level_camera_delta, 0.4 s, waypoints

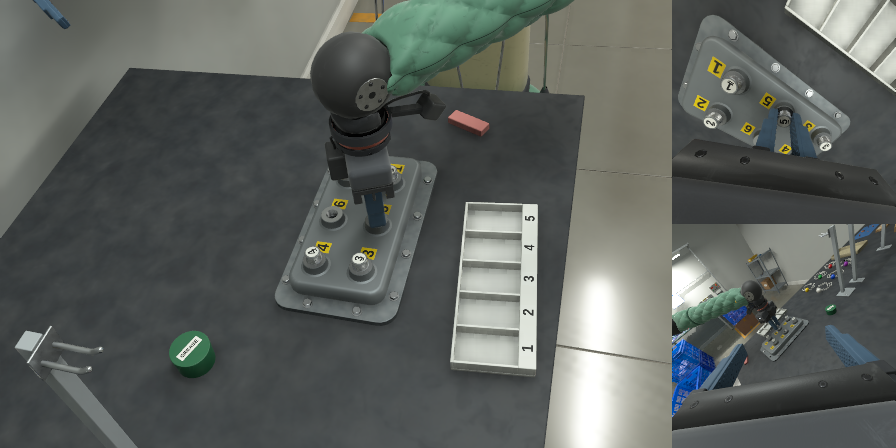R -384 433 846, 62 27 -74, -79 27 -56, 110. L -51 654 609, 0 100 0, 11 0 -99, 19. Camera 718, -11 74 67, 99 15 0

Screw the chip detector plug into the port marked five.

R500500500500500500500 L500501500500601500481
